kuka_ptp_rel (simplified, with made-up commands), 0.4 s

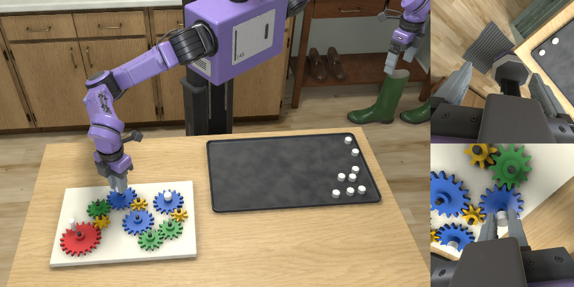R joints 128 122 72 99 -54 -139 106, 263 -653 949, 0 0 -100, -96 -27 0, 21. L joints 147 20 30 78 -3 -96 53, 556 211 1125, 0 0 -100, 0 -100 0, 94. Torso joints 731. Base. Camera 1094 -1007 1912, -55 48 -68, 66 75 -1

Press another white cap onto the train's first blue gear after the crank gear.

R: PTP_REL {A1 1.00, A2 0.36, A3 -1.75, A4 -0.20, A5 -1.95, A6 1.61, A7 -1.29}
R: GRIP(0.0)
